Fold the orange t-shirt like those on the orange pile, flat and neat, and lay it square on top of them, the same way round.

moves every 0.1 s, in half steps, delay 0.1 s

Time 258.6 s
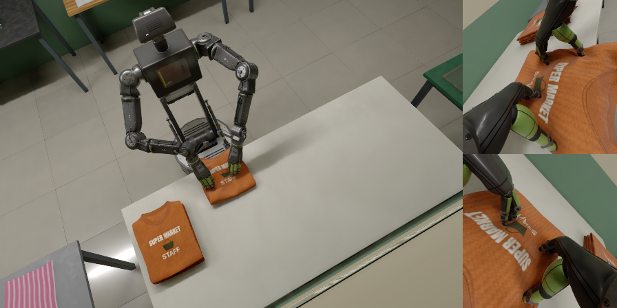C562 R423864400500600498558498419095t516492623i521597626m504606625r488607622l472603603e333816440 L460865418499600499529501596096t515512623i521406627m504394625r487393621l472396602e486766495

Li500490497
Ri500499501 Li501489496
Rt500501500i500498501 Li501489496
Li501490496
hold
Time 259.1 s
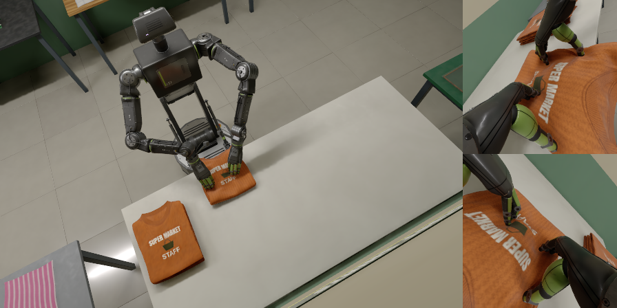C562 R423864400500600498558498419095t516492623i521597627m504607625r488607622l472603603e333816440 L461865419499600499529501596096t515512623i521396625m504393625r487393621l472396602e486766495

Ri500499500 Li500492497
Ri500500499
Ri500501499
Ri500501500 Li500498499
Ri500498501 Li500501500
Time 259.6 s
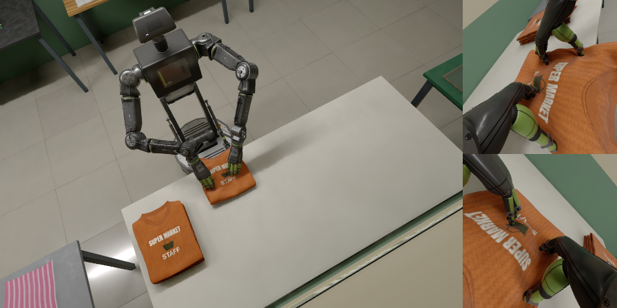C562 R423864400500600498558498419095t516492623i521598626m504607625r488607622l472603603e333816440 L461865419499600499529501596096t515512623i521389622m504393625r487393621l472396602e486766495

Rm500499500 Li500502501
Ri500499500 Li500503502
Li500504502m499501500
hold
Rm500500501 Li500503501
hold
Li500502501m500501500
Ri500499501
Ri500498501
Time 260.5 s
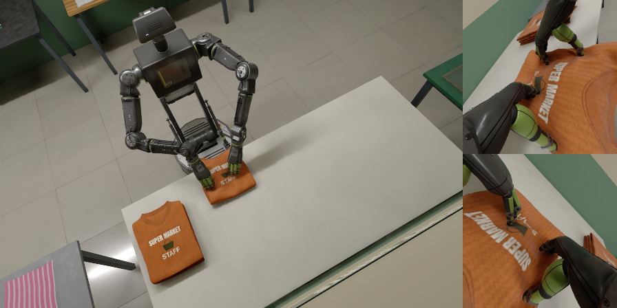C562 R423864400500600498558498419095t516492623i521597626m504606626r488607622l472603603e333816440 L460865419499600499529501596096t515512623i521394624m504394625r487393621l472396602e486766495

Ri500499500
Ri500500499m500500499
Ri500502499
hold
Ri500499501 Li501500500
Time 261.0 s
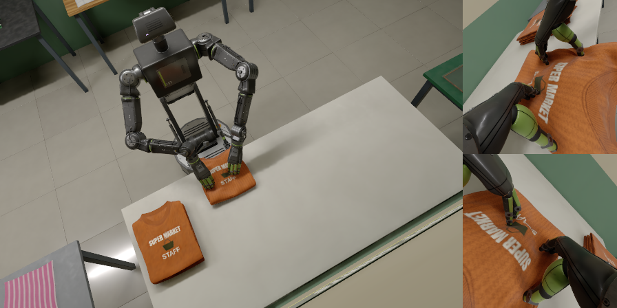C562 R423864400500600498558498419095t516492623i521598626m504606625r488607622l472603603e333816440 L460865419499600499529501596096t515512623i521395624m504394625r487393621l472396602e486766495

hold
Ri501500500
hold
Ri501502499m500500501 Li500500499m500500501
hold
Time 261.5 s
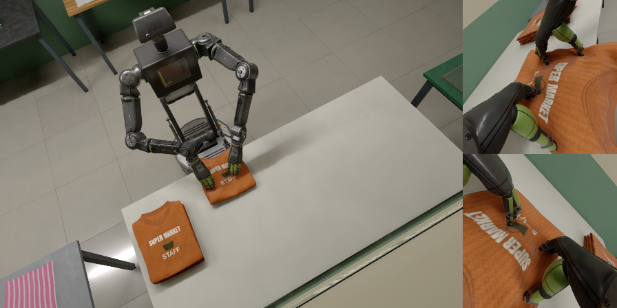C562 R423864400500600498558498419095t516492623i521597626m504607625r488607622l472603603e333816440 L461865419499600499529501596096t515512623i522395624m504394625r487393621l472396602e486766495

hold
Li499500500
Ri500499500 Li499502502
Li500502502m500501500
Ri499498501 Li500499500
Ri500499501
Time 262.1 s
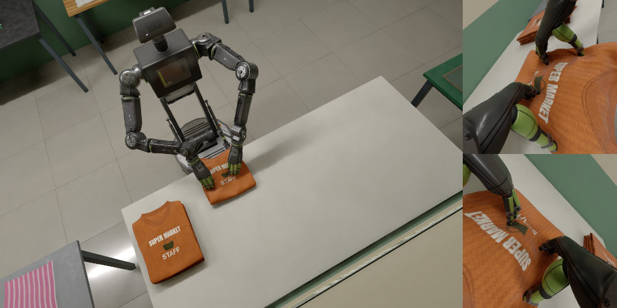C562 R423864400500600498558498419095t516492623i521598626m504607626r488607622l472603603e333816440 L461865419499600499529501596096t515512623i521395624m504394626r487393621l472396602e486766495

Ri500498501
Ri500499500m499499499 Lm500500499
Li500497499
Ri500501499
Li500497499
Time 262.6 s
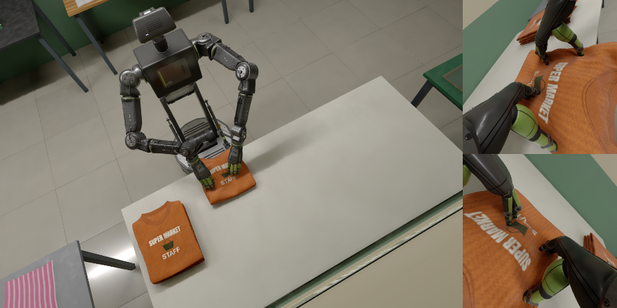C562 R423864400500600498558498419095t516492623i521597626m503606625r488607622l472603603e333816440 L461865419499600499529501596096t515512623i521395624m504393624r487393621l472396602e486766495

Li500498499m500501501
Ri500498501m500500501
Ri500497502m501500501
Ri500497501
Ri500499500
Ri500501499 L498496504
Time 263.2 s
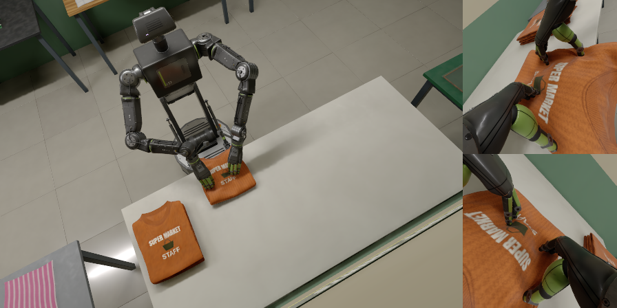C562 R423864400500600498558498419094t516492623i521596627m504606626r488607622l472603603e333816440 L461865419499600499529501596096t515512623i521396625m504394625r487393621l472396602e486766495

L497474506497498499500i501496499e508484509
Ri500501500m500501500 L496448509494494501500e530482531
Ri500499501 L495434512490492503500i500498499e551504552
Ri500499500 L497436515488492503500i500501500e557522562
Ri499500500 L497456518485492502500e548532558
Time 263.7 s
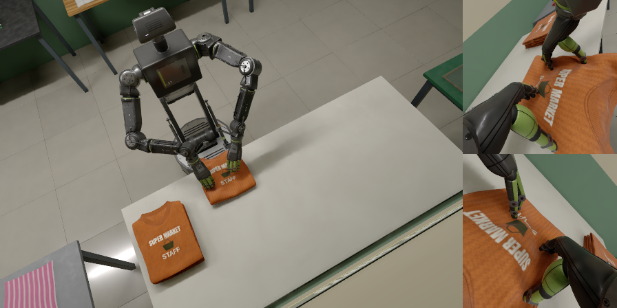C562 R423864400500600498558498419095t516492623i521598627m504607626r488607622l472603603e333816440 L460854420498600494524506597096t515512623i521393624m504394625r487393621l472396602e496766505

L495472519480490502500
Ri500501500 L491488528478488501500m500499500
Rt501500500 L492488535473488502500
L490492543471488503500
Ri500502499m500500499 L487492549470488501500
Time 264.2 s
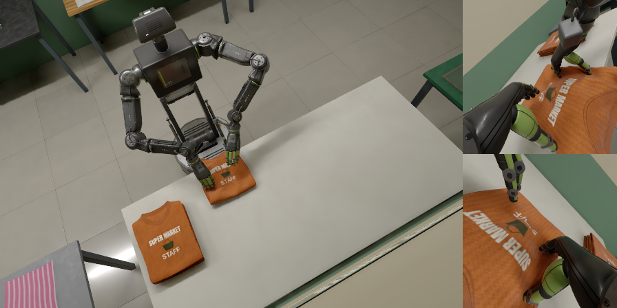C562 R423864400500600498558498419095t516492623i520598626m504607625r488607622l472603603e333816440 L459849427498597474514526596096t515512623i521394624m504393625r487393621l472396602e505783523

L484494556469486502500
L482496561469486502500e503568572
L482500564469486502500e496562569
Ri501500500 L481500562469486502500e490560566
Ri501499501m501499501 L480502558467486503500e484558560
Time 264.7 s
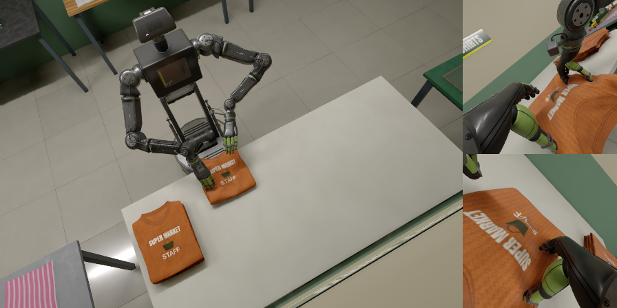C562 R423864400500600498558498419096t516492623i520599626m504607624r488607622l472603603e333816440 L455848441502585448501552585096t515512623i521394624m504393625r487393621l472396602e506801543

Ri500498501 L481504555467486503500
Ri500499500 L483510551468488500500
L483516547467490496500
L482528545466490494500
L482538545467490496500
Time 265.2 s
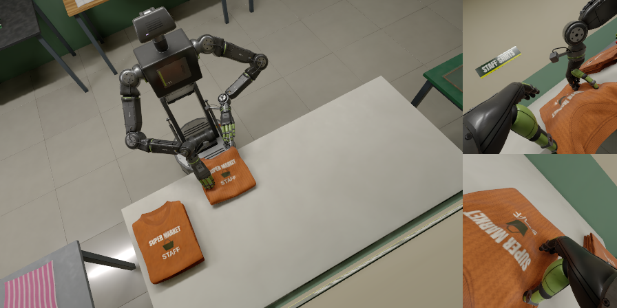C562 R423864400500600498558498419096t516492623i521598626m504606625r488607622l472603603e333816440 L451849454510566425493576565096t515512623i521394624m504393625r487393621l472396602e499814555

Ri500498501 L485546541469490495500
L486550536469490495500e463546500
Rm499500500 L489550529471492494500
Ri500499500 L491550521472492495500
L494550513475492496500
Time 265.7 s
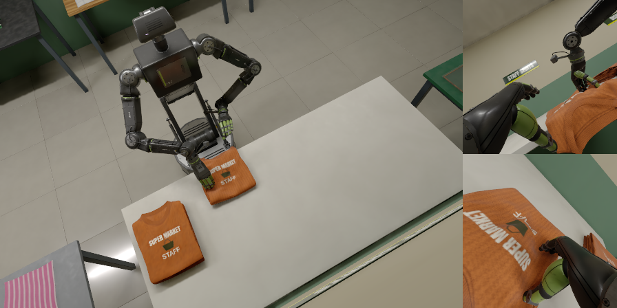C562 R423864400500600498558498419095t516492623i521598626m504606625r488607622l472603603e333816440 L449860463518543412492590543096t515512623i521394624m504393625r487393621l472396602e491825557

L495548507476494495500
Ri500500499 L498546501478496494500
Ri500499500 L500548496480496493500
L501546490481496495500
Ri500496502 L502542487484498496500
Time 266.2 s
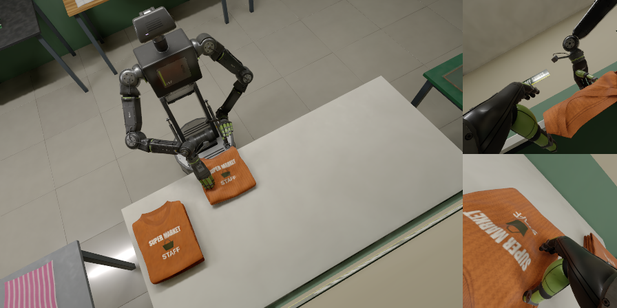C562 R423864400500600498558498419096t516492623i521598626m504606625r488607622l472603603e333816440 L448872464524521405495598521096t515512623i521394624m504393625r487393621l472396602e478836551

L500524493
Ri500498500 L502508499
Rm501500500 L501500502500498500500
Ri500501499
Ri500501500
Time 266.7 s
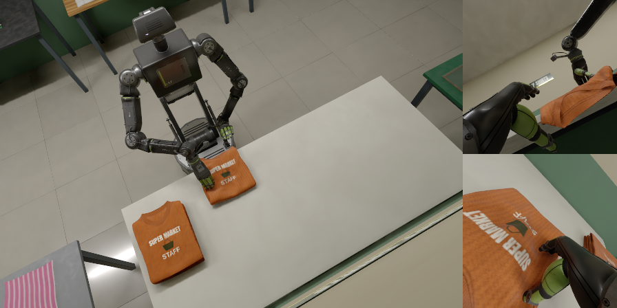C562 R423864400500600498558498419095t516492623i521597626m504606625r488607622l472603603e333816440 L448878462525513404496599513096t515512623i521394624m504393625r487393621l472396602e471840547

hold
Ri500499500
hold
L500498500
hold
Rm499500500
Ri500499501
Ri500498501
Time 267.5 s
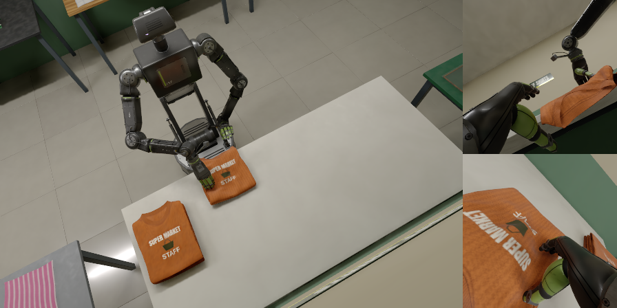C562 R423864400500600498558498419095t516492623i521598626m504606625r488607622l472603603e333816440 L448878462525514404496599513096t515512623i521394624m504393625r487393621l472396602e471840547

Ri500497501
Rt499500500i500498500
Rt499500500i500499500
Rt500501500m500500501
Rt501500500
hold
hold
hold
Rm501500499
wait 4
Rm500501500
hold
hold
Ri500499500
hold
hold
Rm499500500
Ri500498501
Ri500497501
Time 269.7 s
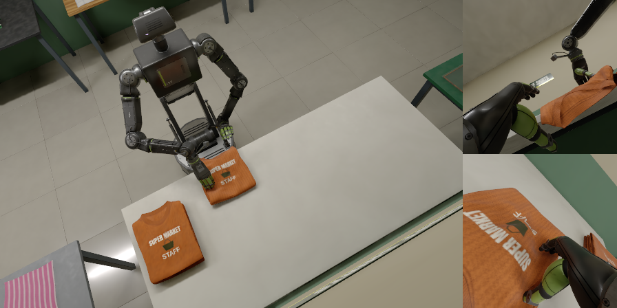C562 R423864400500600498558498419096t516492623i521597626m504606625r488607622l472603603e333816440 L448878462525514404496599513096t515512623i521394624m504393625r487393621l472396602e471840547

Ri500498500
Ri500499500
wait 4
Rm500500501
hold
hold
hold
Rm501500500
hold
hold
Rm500500499
Ri500499500
Rm500501499 L499498498
L502498487
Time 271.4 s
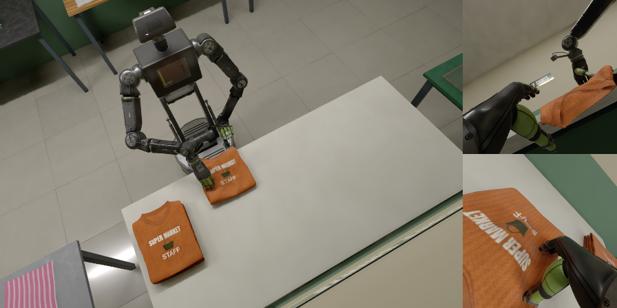C562 R423864400500600498558498419095t516492623i521597626m504606625r488607622l472603603e333816440 L448878462525514404496599513096t515512623i521394624m504393625r487393621l472396602e471840547

L507498475
Ri500498501 L509498464
L508496458
L510496457502498499500
Ri500499500m500500501 L511494459
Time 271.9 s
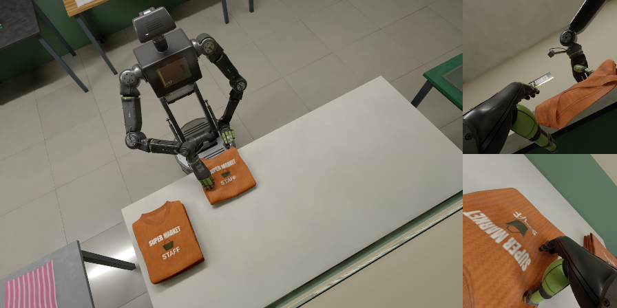C562 R423864400500600498558498419095t516492623i521597627m504607625r488607622l472603603e333816440 L451878454526514404496599513096t515512623i521394624m504393625r487393621l472396602e469840543

L510488462
Ri500501500 L510484466
L509478472
Ri500501499 L504476479
Ri500502499 L503484489
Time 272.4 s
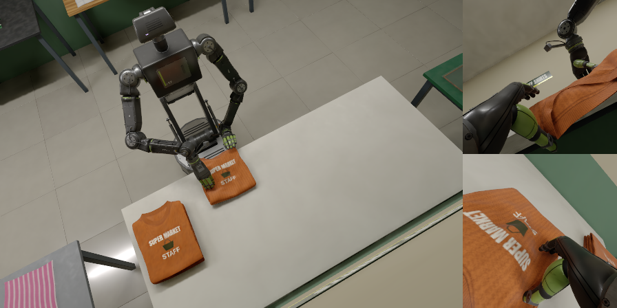C562 R423864400500600498558498419096t516492623i521597627m504607626r488607622l472603603e333816440 L453874444526514405497599514096t515512623i521394624m504393625r487393621l472396602e470839537

Ri500503499
hold
Rm499500500
hold
hold
Ri500499500
Rm500499499
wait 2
Ri500499500
hold
Ri500498501m500500501
Ri500496501
Ri500497501
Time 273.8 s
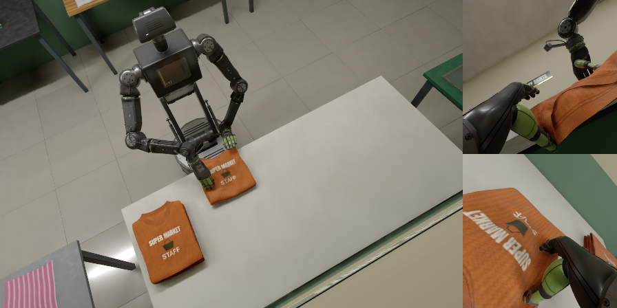C562 R423864400500600498558498419096t516492623i521599626m504606625r488607622l472603603e333816440 L454873443526514405497599514096t515512623i521394624m504393625r487393621l472396602e471838537

hold
L499496503t500495501i500511502m500505500r500506500l501503502
L499492503
Ri501499500m501500500 L499490503501500502500t500493501m500505500r500505500
L499488505t500493501i500505500m500505500r500506500l500502501
L499486505t500494500i500504500m500505500r500506500l500502501
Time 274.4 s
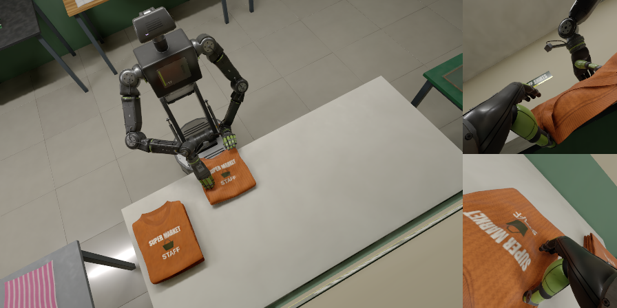C562 R423864400500600498558498419096t516491623i521597626m504606625r488607622l472603603e333816440 L454872443526515405496599514089t515506624i521405626m504399625r488399621l472399604e472838538

L499486505502500499500t500495500i500504500m500505500r500506500l500502501
L499486505t500496500i500504500m500505500r500506500
L499486505501500502500t500495500i500504500m500505500r500506500
L499486505501500502500t500495500i500504500m500505500r500506500l500501501
Ri500498500m499500500 L498488504t500496500i500504500m500505500r500506500l500498499e511492498
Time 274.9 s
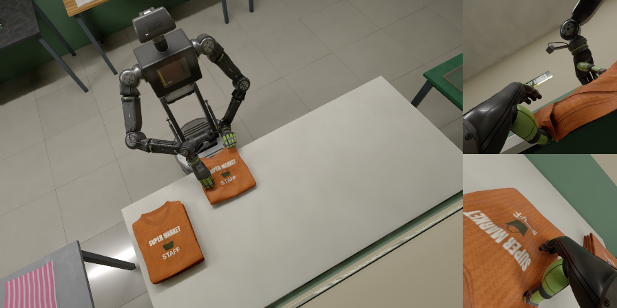C562 R423864400500600498558498419096t516491623i521598626m505606625r488607622l472603603e333816440 L453869444526516405495599516073t515498624i521411626m504407625r488409621l472401605e475836540

L499492503t500495500i500504500m500505500r500505500
Ri499498501 L500496500500500500500i500505500m500505500r500505500
Ri499496501 Lt500496500i500505500m500505500r500505500
Ri499497501 Lt500496500i500505500m500505500r500505500
Ri500499500 Lt500496500i500505500m500505500r500505500
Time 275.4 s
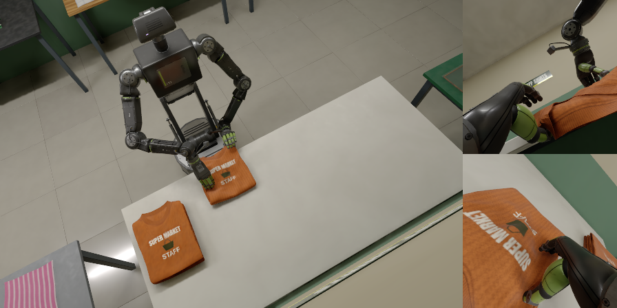C562 R423864400500600498558498419095t516491623i520596627m504606625r488607622l472603603e333816440 L453868445526517405495599516060t515492624i521418626m504415625r488417621l473400605e476836540

Lt500496500i500505500m500505500r500505500
L499498503t500496500i500505500m500505500r500505500
Lt500496500i500505500m500505500r500505500
Ri501500500m500501500 Lt500496500i500506500m500505500r500505500
Ri501500500 L498498501t500496500i500506500m500505500r500505500
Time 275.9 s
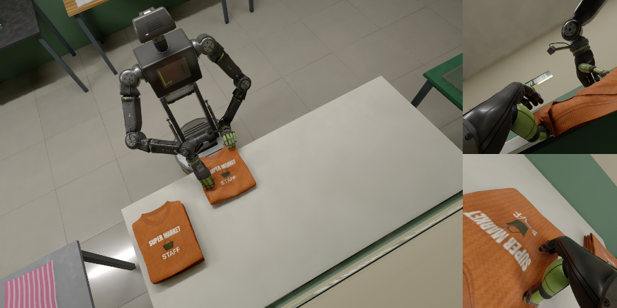C562 R423864400500600498558498419095t516491622i520596626m504606625r488607622l472603603e333816440 L453868445526517405495599516048t515487624i521425626m504422625r488424621l473400605e476836540

Ri500499500 Lt500496500i500506500m500505500r500505500
Ri500499500 Lt500496500i500506500m500505500r500505500
Lt500496500i500506500m500505500r500504500
Lt500496500i500506500m500505500r500504500
Ri500498501m501500500 Lt500496500i500506500m499505500r500504500
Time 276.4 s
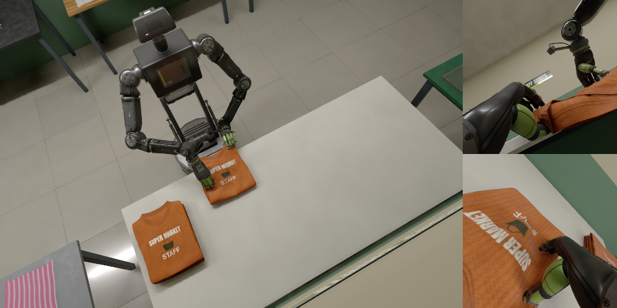C562 R423864400500600498558498419095t516492623i521597626m504606625r488607622l472603603e333816440 L453868445526517405495599516033t515481624i521436626m505430625r488432621l472400605e476836540

Lt500496500i500506500m499505500r500504500
Ri500499500 Lt500496500i500506500m500505500r500504500
Lt500495500i500507500m500505500r500504500
Ri500500499 Lt500495500i500507500m500505500r500504500
Ri500499500m500500499 Lt500495500i500508499m500505500r499505500
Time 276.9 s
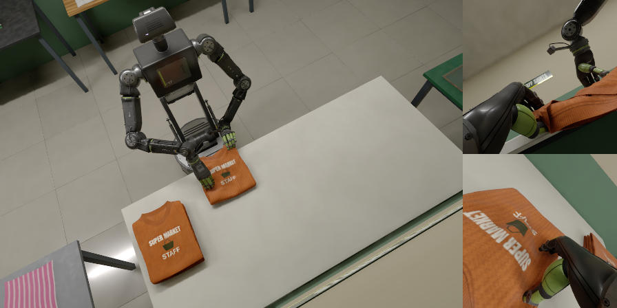C562 R423864400500600498558498419095t516492623i521597626m505606625r488607622l472603603e333816440 L453868445526517405495599516021t515476625i521443626m504437625r488438621l472400605e476836540

Ri499500500 Lt500494500i500509498m500506500r499505500
Ri500499501 Lt500494500m500506500r500505500
Lt500493499m500506499r500505500
Ri500497501m499500501 Lt500493499m500506500r500505500
Ri500498500 Lt500492499m500506500r500505500
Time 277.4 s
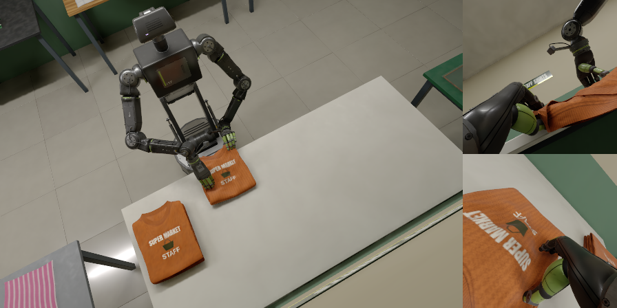C562 R423864400500600498558498419095t516492623i521597627m504606624r488607622l472603603e333816440 L453868445526517405495599516008t515471625i522450625m504446625r487446622l472400605e476836540

Ri500499500 Lt500498499m500506500r500505500
Lt500491497i499505498m501503498r500505500l500501500
Lt501479493i498511495m501506496
Ri500499500 Lt503468488i497516493m501508495l500502501
Lt503466486i497518492m501509495l500503501
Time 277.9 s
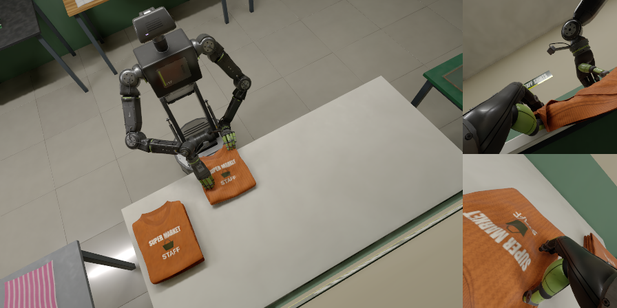C562 R423864400500600498558498419095t516491623i521597626m504606625r488607622l472603603e333816440 L453868445526517405495599516005t516470625i522451625m504450626r487452622l473403606e476836540

Rm500501500
Ll500503501
Ri500498501 Li497518491l499503501
hold
Ri500499500
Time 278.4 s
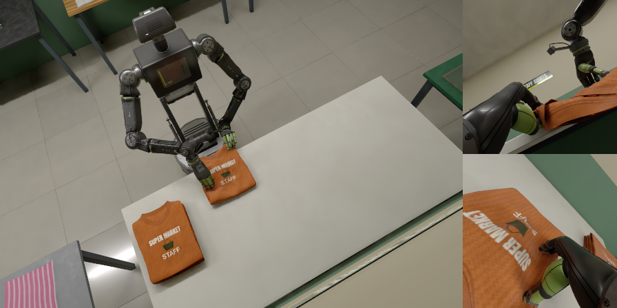C562 R423864400500600498558498419095t516492623i521597627m504607625r488607622l472603603e333816440 L453868445526517405495599516003t516468625i522450626m506449626r487453622l472412610e476836540

Lm499510495
Ri500501500
Ri500499500
Ri500499500
Ri500500499
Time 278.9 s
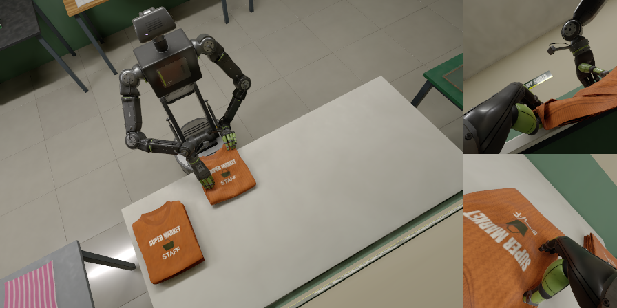C562 R423864400500600498558498419096t516491623i521597627m504607625r488607622l472603603e333816440 L453868445526517405495599516003t516468624i522450626m503449626r487453622l472413610e476836540

Ri500500501
hold
Ri500499500
Ri500500499m500499500
Ri500503499
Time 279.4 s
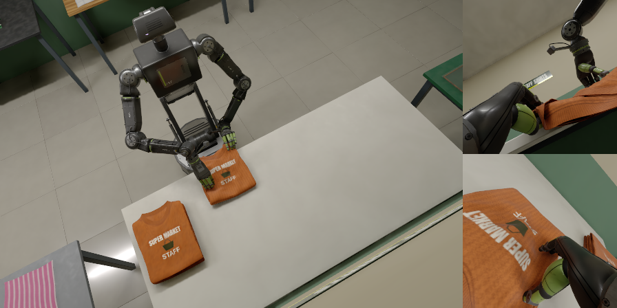C562 R423864400500600498558498419095t516492623i521596627m504607625r488607622l472603603e333816440 L453868445526517405495599516003t516468624i522450626m503449626r487453622l472413610e476836540

Ri500506498
Ri500508497
Ri501510497
Ri501511496
Ri501510496
Ri501509497
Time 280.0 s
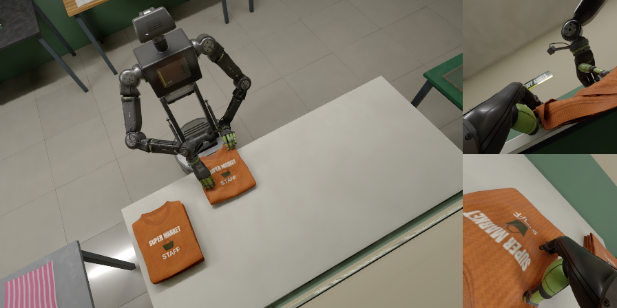C562 R423864400500600498558498419096t516492623i521602625m504606625r488607622l472603603e333816440 L453868445526517405495599516003t516468624i522450626m503449626r487453622l472413610e476836540

Ri501508497
Ri500507497
Ri499500500
Ri500498501
Ri500498501
hold
hold
Rm501500500
hold
hold
hold
Rm500499500
hold
hold
hold
hold
Rm499499501
hold
Rt500501500
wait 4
Rm500499500
hold
hold
hold
Rt499500500
hold
hold
hold
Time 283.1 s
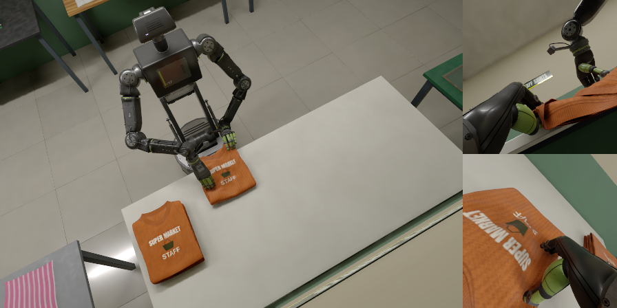C562 R423864400500600498558498419096t516492622i521606624m504606625r488607622l472603603e333816440 L453868445526517405495599516003t516468624i522450626m503449626r487453622l472412610e476836540

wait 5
Rm501499499
hold
R499482503499500498500
R498456504495500496500
R496438505494500494500t500499501m500500501
R495432507493500495500t500497501m499501501
R493442511491500492500t500497500
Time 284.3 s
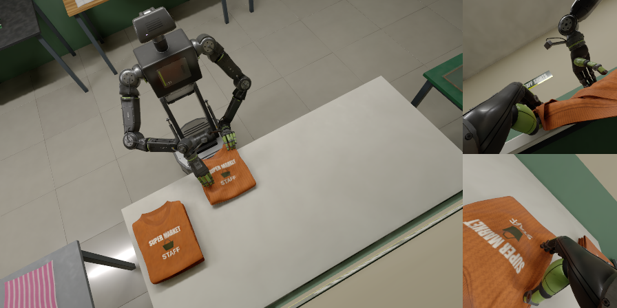C562 R422853401503600494558493419096t515490623i521606624m505606625r488607622l472603603e330814438 L453868445526517405495599516003t516468624i522450626m503449626r487453622l472412610e476836540

R491460517487498489500t500498500
R485478525483498487500
R479484535478498483500
R473488546476498482500
R468490556475498480500e440520532
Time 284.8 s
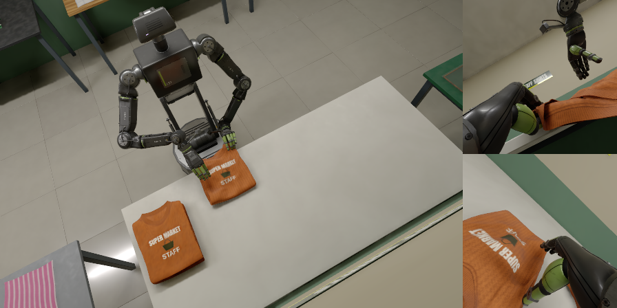C562 R418846408517596477556471423096t515488623i521606624m504607625r488607622l472603603e319818443 L453868445526517405495599516003t516468624i522450626m503449626r487453622l472412610e476836540

R463492563473498481500
R461492569472498479500
R461494569472498479500
R460498567472498479500
R463500561471498478500e445518557
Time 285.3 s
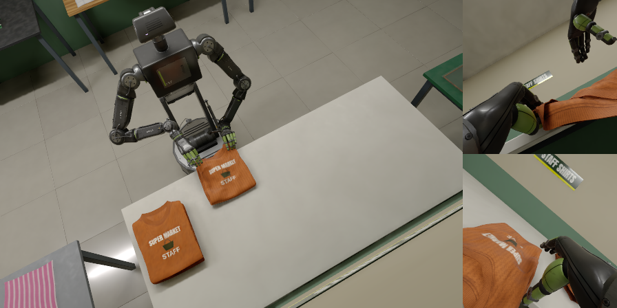C562 R409844422533584456550445433096t515488623i521606624m504607625r488607622l472603603e305823453 L453868445526517405495599516003t516468624i522450626m503449626r487453622l472412610e476836540

R467504554471498478500
R469516550471498478500
R470528548471500478500
R472542544472500479500
R476550542474498478500
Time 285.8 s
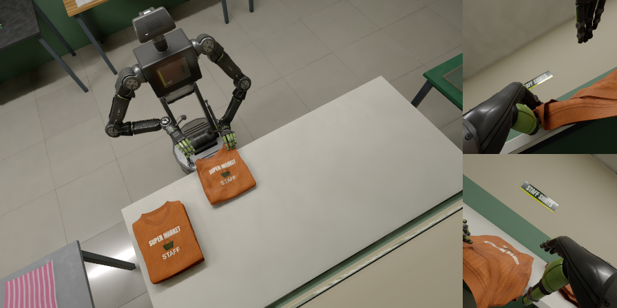C562 R401848435548561437537421452096t515488623i521606624m504607625r488607622l472603603e293827469 L453867445526517405495599516003t516468624i522450626m503449626r487453622l472412610e476836540

R477554536474498478500e503516529
R482556529475498480500
R489554520476498482500
R495552515478498483500
R499548505479500484500
